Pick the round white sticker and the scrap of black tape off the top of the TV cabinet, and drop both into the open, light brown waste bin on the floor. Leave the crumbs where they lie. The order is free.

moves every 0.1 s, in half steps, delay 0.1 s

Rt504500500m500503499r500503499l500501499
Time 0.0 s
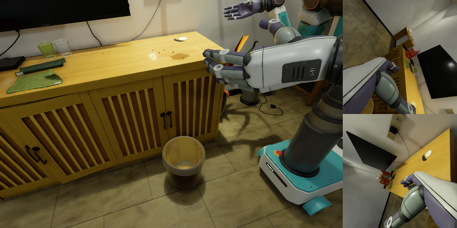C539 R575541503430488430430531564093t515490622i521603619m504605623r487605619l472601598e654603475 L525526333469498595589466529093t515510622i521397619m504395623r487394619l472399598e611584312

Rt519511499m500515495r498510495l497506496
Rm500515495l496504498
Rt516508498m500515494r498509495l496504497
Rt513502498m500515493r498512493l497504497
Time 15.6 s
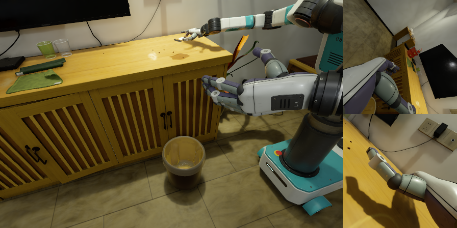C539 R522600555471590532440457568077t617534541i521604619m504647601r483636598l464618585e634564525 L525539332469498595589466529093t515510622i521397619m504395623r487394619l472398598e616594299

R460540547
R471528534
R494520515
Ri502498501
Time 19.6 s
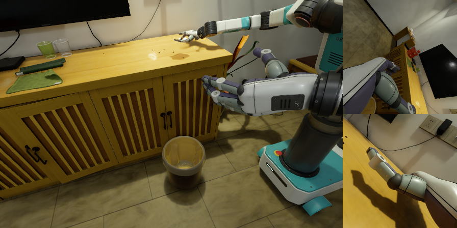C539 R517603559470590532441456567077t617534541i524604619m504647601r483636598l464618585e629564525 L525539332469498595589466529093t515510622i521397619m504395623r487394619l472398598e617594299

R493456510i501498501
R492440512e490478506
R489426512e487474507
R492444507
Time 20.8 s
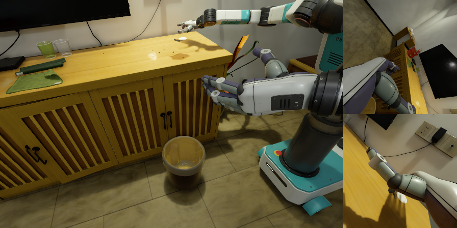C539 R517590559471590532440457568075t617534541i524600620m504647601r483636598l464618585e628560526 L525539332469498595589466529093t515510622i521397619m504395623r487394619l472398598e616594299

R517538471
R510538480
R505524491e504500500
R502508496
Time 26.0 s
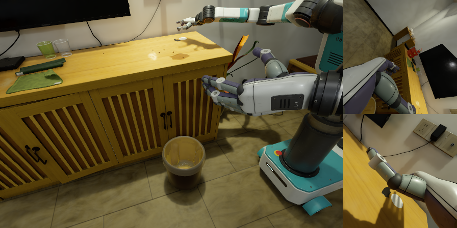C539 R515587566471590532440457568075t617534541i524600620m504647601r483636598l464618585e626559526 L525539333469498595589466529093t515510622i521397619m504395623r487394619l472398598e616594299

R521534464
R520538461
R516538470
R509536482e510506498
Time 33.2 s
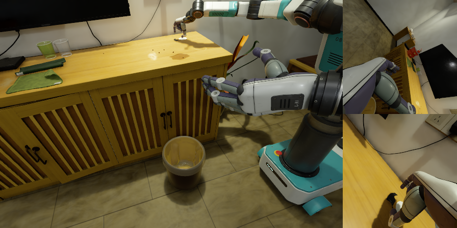C539 R504587570482596519436474572034t515511613i515584615m506536587r491532578l481533571e610550526 L525539332469498595589466529093t515510622i521397619m504395623r487394619l472398598e616595299

R494502508489500490500t501509494i501490493
R494502508489500490500t501510496i501490497
R494504508489500490500t501509497i501494499
R494506508489500490500t501504499i501494500
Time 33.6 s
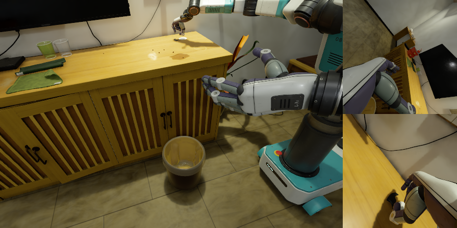C539 R503588571489599513434483573019t517521605i517574606m506536586r491532578l481533571e604545525 L525539332469498595589466529093t515510622i521397619m504395623r487394619l472398598e616595299

R495510506490500493500t500503500
R496512503490500493500t500502500
R499514502489500490500t500502499i500496498m500500499r500499499l501500499
R499512502491500491500t500499500i500500499m500500501r500499500l501500500
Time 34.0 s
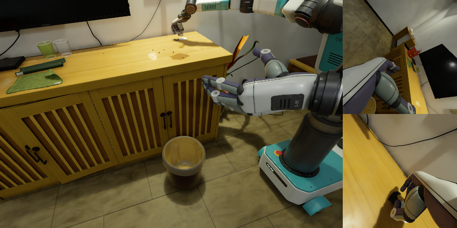C539 R502591572496600503433495574010t517527604i518568606m506536586r491532578l481532571e598540523 L525539333469498595589466529093t515510622i521397619m504395623r487394619l472398598e616595299

R499506502496500495500t500499500i500499500m500500501
Rt501500500i500501501
hold
Rt500501500
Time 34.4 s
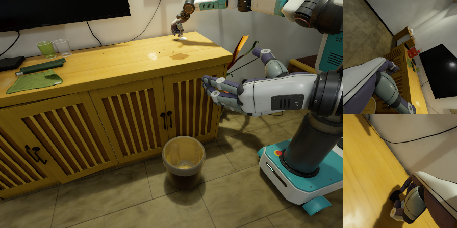C539 R502592572500600500433499574010t518527604i518567605m506536587r491531578l482532570e594537521 L525539333469498595589466529093t515510622i521397619m504395623r487394619l472398598e616595299

hold
hold
hold
R503510499
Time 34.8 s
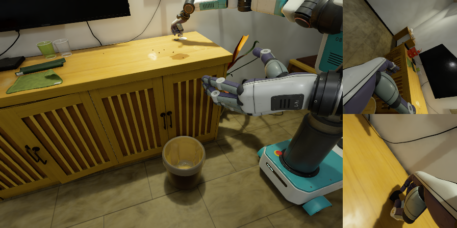C539 R501592572500600500433499574009t518528604i518567605m506536587r491531578l482532570e594537521 L525539332469498595589466529093t515510622i521397619m504395623r487394619l472398598e616595299

R504522500
R504526500
R503524499
R502520501
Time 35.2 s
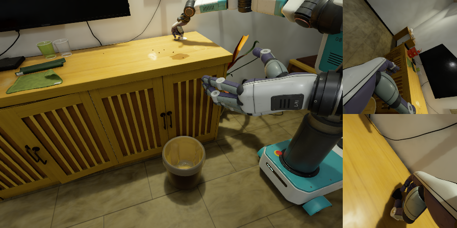C539 R502597572500600500433499574009t518528604i518567605m506536587r491531578l482532570e594538521 L525539333469498595589466529093t515510622i521397619m504395623r487394619l472398598e616595299

R502516501
R502510501
hold
hold
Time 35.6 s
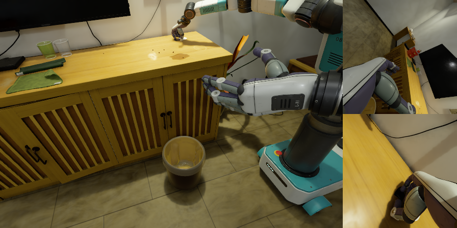C539 R502599572499600501433499574009t518528604i518567605m506536587r491531578l482532570e594538521 L525539332469498595589466529093t515510622i521397619m504395623r487394619l472398598e616594299

hold
Rt500502500i500499501
Rt500505500i500496500
hold
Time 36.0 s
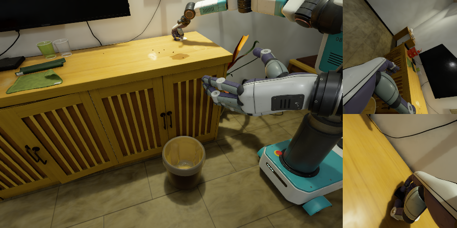C539 R502599573499600501433499574008t518529604i518567605m506536587r491531578l482532570e593538521 L525539332469498595589466529093t515510622i521397619m504395623r487394619l472398598e616595299

R503504499i500496500
Rt500502500i501496500
Ri501496500
Rt500502500i501496500
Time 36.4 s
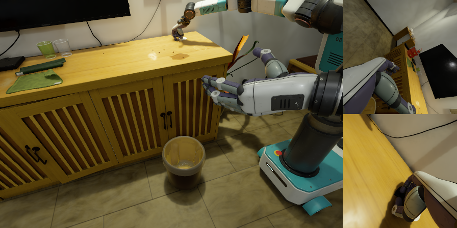C539 R502599572499600501433499574001t517533604i519562604m506536587r491531578l482532570e594538521 L525539332469498595589466529093t515510622i521397619m504395623r487394619l472398598e616595299

Rt500503500i500496500
Rt500503500i500496499
Rt500503500i500496499
Rt500503500i500496499
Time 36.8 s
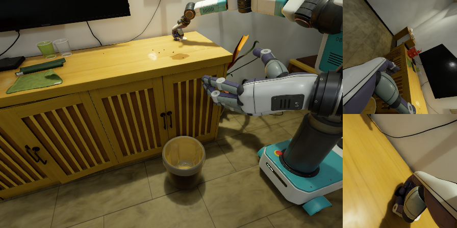C539 R502600572499600500433499574000t517536604i519557603m506536587r491531578l482532570e594538521 L525539332469498595589466529093t515510622i521397619m504395623r487394619l472398598e616595299

Rt500503500i501496499
Rt500504500i500496499
Ri500496499
Rt500504500i500496499
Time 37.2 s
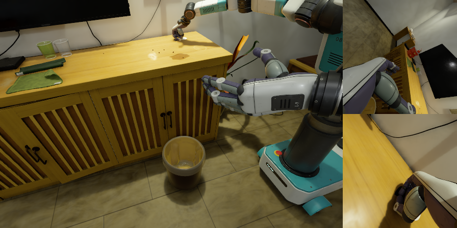C539 R502600572500600500433499574000t517539604i520552602m506536587r491531578l482532570e594538521 L525539332469498595589466529093t515510622i521397619m504395623r487394619l472398598e616595299

hold
Rt500500499i500499499
Rt501502498i501497497m500500499r500500498l501500499
Rt501505497i501495496m500498496r500499496l501499496
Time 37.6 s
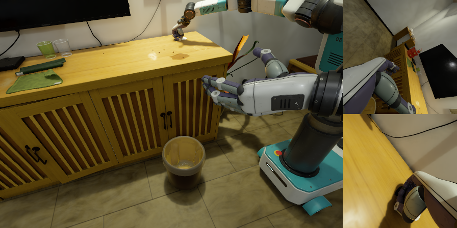C539 R502600572499600500433499574000t517539604i520551602m506536587r491531578l482532570e594538521 L525539332469498595589466529093t515510622i521397619m504395623r487394619l472398598e616595299

Rr500499496l502499496
Rm500498496r500499496l502499496
Rm500498496r500499496l502500496
Rm500498496r500499496l501499496
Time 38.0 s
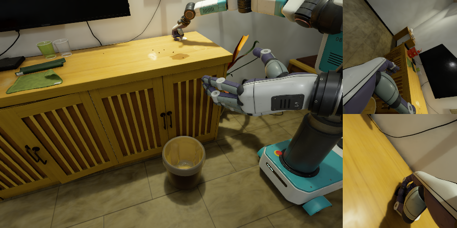C539 R502600572500600501433499574000t518539603i522550601m506534582r492530574l483531565e594538521 L525539332469498595589466529093t515510622i521397619m504395623r487394619l472398598e616595299

Rm501499496r500499496l501499496
Rm501499496r500499496l500499496
Rm500499496r500499496
Rm500499496r500499496l500500498
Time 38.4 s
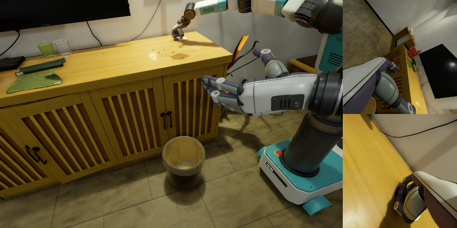C539 R502600572500600501433499574000t518539603i522550601m507532577r492529570l483530560e594538521 L525539332469498595589466529093t515510622i521397619m504395623r487394619l472398598e616595299

Rm500500497r500500496l501501498
Rm500500497
R500500500r500500497l500501499
R500496500m500501498r500500497
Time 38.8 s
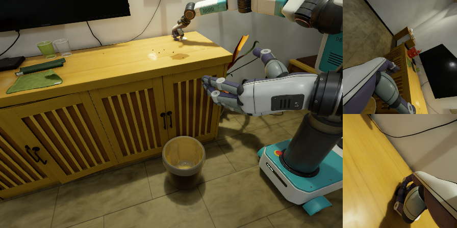C539 R502600572500600501433499574000t518539603i522550601m507531573r492528566l484531557e594538521 L525539332469498595589466529093t515510622i521397619m504395623r487394619l472398598e616595299

R500494500m500501498
R500490500m500501498
R500488500r500501498
R500490500
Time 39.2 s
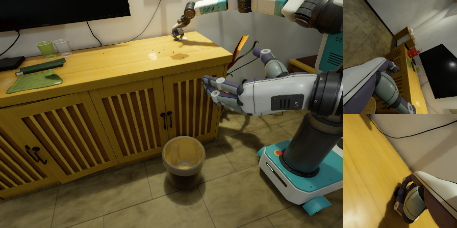C539 R502598572500600501433499574000t517540603i522550601m507532571r492528565l483531556e594538521 L525539333469498595589466529093t515510622i521397619m504395623r487394619l472398598e616595299

R500490500
R500488500
R500490500
hold
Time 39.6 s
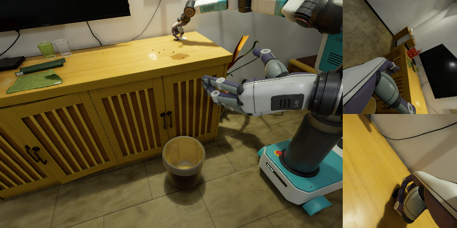C539 R502596572499600500433499574000t517540603i522550601m507532570r492529564l483531556e594538521 L525539332469498595589466529093t515510622i521397619m504395623r487394619l472398598e616595299

Rt501505498
Ri499499499
hold
Rt501502499i499500500m500500502r499500500l501500503
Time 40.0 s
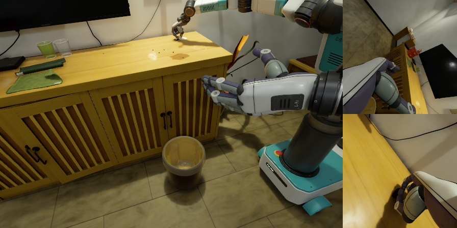C539 R502596572500600500433499574000t517540603i521550601m507532570r492529564l483531556e594538521 L525539332469498595589466529093t515510622i521397619m504395623r487394619l472398598e616595299

R503496499m500500504r499501502l501500505
R503490499t500501499i500500499m500501505r500501503l501500505
R504486497m500501505r500500503l500500505
R502484496
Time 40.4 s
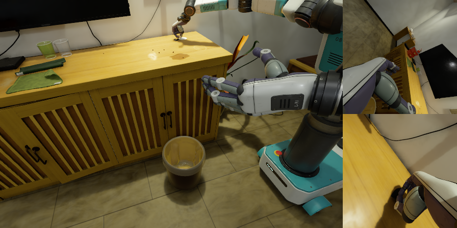C539 R502595572500600501433499574000t517540604i520552602m507533575r492530568l483531560e595538522 L525539333469498595589466529093t515510622i521397619m504395623r487394619l472398598e616595299

R504484497m500500502
R504484497t501501499m500500502l501500502
R504486497t501502499i500498500r500501500
R501490498
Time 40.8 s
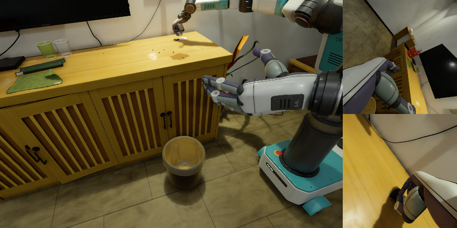C539 R503592572500600501433499574000t517540603i520552601m507533577r492529570l483531562e596539522 L525539332469498595589466529093t515510622i521397619m504395623r487394619l472398598e616595299

hold
hold
hold
Rt501498504i499503505
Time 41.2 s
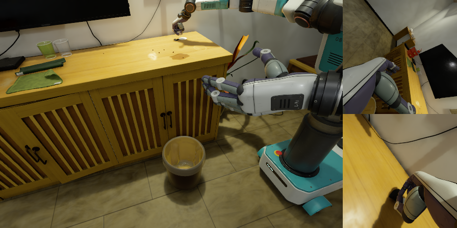C539 R503591571500600501433499574000t517540603i520551602m507533578r492530571l483531563e597539523 L525539333469498595589466529093t515510622i521397619m504395623r487394619l472398598e616595299

Rt500486512i496520517m500501503r499500501l500501501
Rt499469517i495540518m499502506r499500503l500500502
Rt498460514i496542510m499503507r499500505l500500504
Rt500466506i499532499m499502506r500500505l500500505
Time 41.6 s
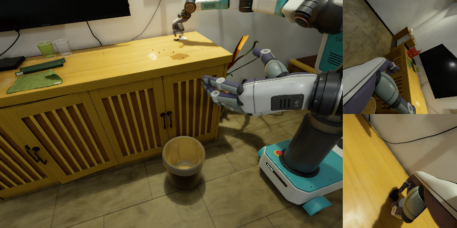C539 R503591571500600500433499574025t517518619i515581621m506534582r491530573l482531564e597539523 L525539332469498595589466529093t515510622i521397619m504395623r487394619l472398598e616595299

Rt500482501i501515497m500501503r500501503
Rt500490499r500501502
Rt499496500l500501502
Rt498505500i503497501m499497500r500497499l501498499
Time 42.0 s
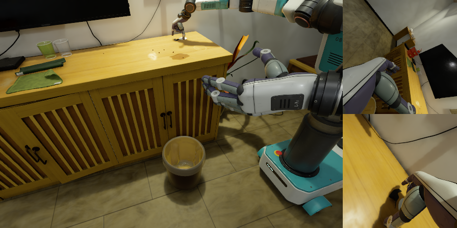C539 R503591571500600501433499574062t517493622i515603619m506536587r491531577l482531568e597539523 L525539332469498595589466529093t515510622i521397619m504395623r487394619l472398598e616595299

Rt496506500i503494502r500497499l501498499
Rt495514503i503493502
Rt497514502i503493502m500497499r500498499l501499501
Rt499514502i503494501r500498500
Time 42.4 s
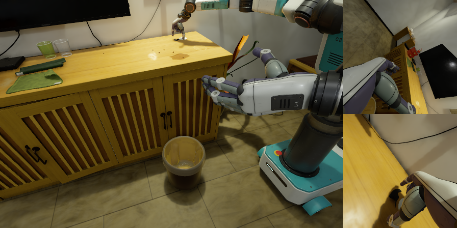C539 R503591571500600501433499574049t512501624i519597621m505533587r491528577l483529568e597539523 L525539332469498595589466529093t515510622i521397619m504395623r487394619l472398598e616595299

Ri503494501m500497498r500498500
Rt501506501i502495501m500497497r500499501l501500502
hold
Ri500497501l500500502
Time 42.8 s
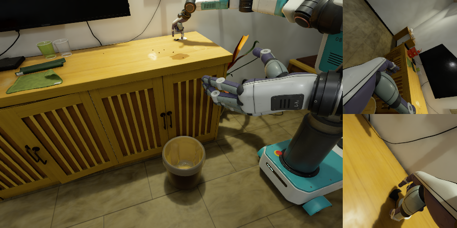C539 R503591571500600501433499574032t512513625i522589622m505529584r492526579l484528569e597539523 L525539332469498595589466529093t515510622i521397619m504395623r487394619l472398598e616595299

Rt500501500i500496501l500500502
Rt500501500i500495501
Rt500502500i499493501l501501502
Rt500502500i499493500r500499499l501501502
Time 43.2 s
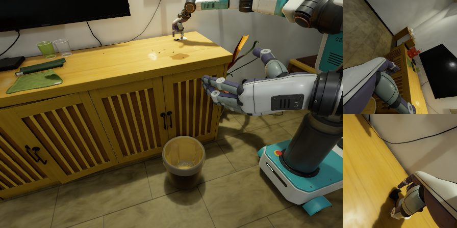C539 R503591571500600500433499574027t512515626i522584623m505528583r492527579l483528570e597539523 L525539332469498595589466529093t515510622i521397619m504395623r487394619l472398598e616595299

R500500500t500502500i499493500
R501504503t500503500i499493500
R503508504i500494500l500500502
R503510504t501503499i500493499
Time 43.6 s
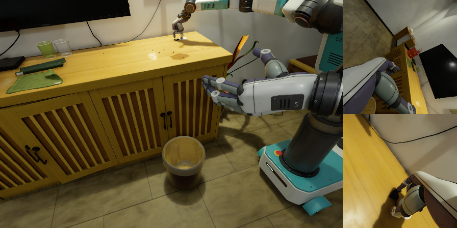C539 R503592572500600500433499574020t512517626i521575624m505528583r492526580l484528571e596539522 L525539332469498595589466529093t515510622i521397619m504395623r487394619l472398598e616595299

R501510503t501503499i500494499
R499504502t501504499l501501502
Rt501505499i500498500
Rt501506498i500498500
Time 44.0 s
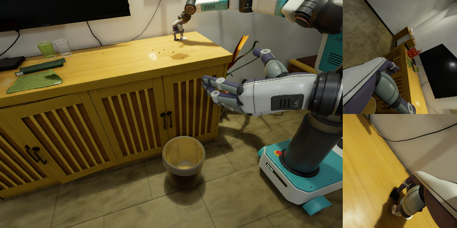C539 R503593572500600500433499574012t513522625i521568623m505528583r492526580l483528571e596539522 L525539332469498595589466529093t515510622i521397619m504395623r487394619l472398598e616595299

Rt501506498i500499500
Rt501510498i500497500
hold
Ri500497500
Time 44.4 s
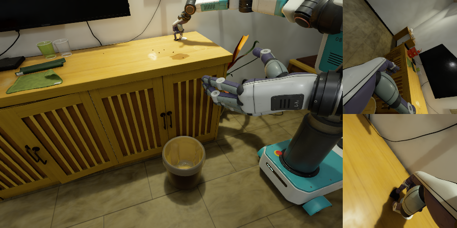C539 R503593572500600500433499574001t515531622i521566623m505528583r492526580l484528571e596538522 L525539332469498595589466529093t515510622i521397619m504395623r487394619l472398598e616595299

Ri500497500
Ri500497500
Ri500499500
hold
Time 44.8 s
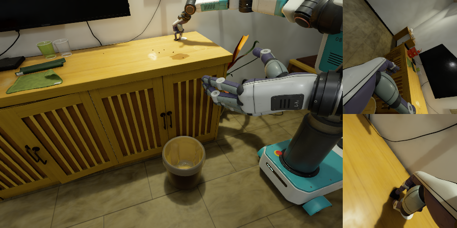C539 R503593572500600501433499574000t515533622i521562623m505529583r492526580l484528571e596538522 L525539332469498595589466529093t515510622i521397619m504395623r487394619l472398598e616595299

hold
hold
hold
R502502501
